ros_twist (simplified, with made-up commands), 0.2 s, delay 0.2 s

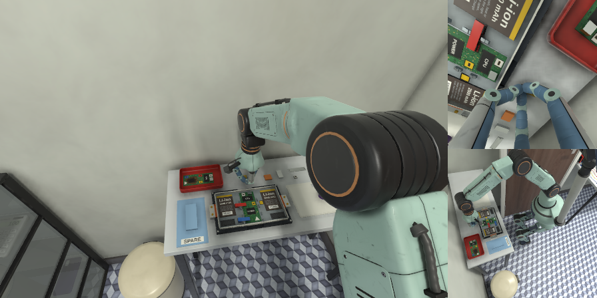R 529 172 817, -1 0 -100, 97 23 -1, 0, tips 0 -6 146, 8 3 147, -9 3 147. Base. Camera 69 217 1390, 73 6 -68, 8 -100 0

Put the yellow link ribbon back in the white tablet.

twist: {linear: {x: -0.034, y: -0.010, z: 0.085}, angular: {x: 0.00, y: 0.00, z: -1.38}}
gripper: {position: 0.000}
thumb: {thumb_x: 0.000, thumb_y: 0.005, thumb_z: -0.003}
index: {index_x: 0.000, index_y: 0.000, index_z: 0.000}
middle: {middle_x: 0.006, middle_y: -0.006, middle_z: -0.004}
cmd_vel: {linear: {x: 0.000, y: 0.000}, angular: {z: 0.00}}
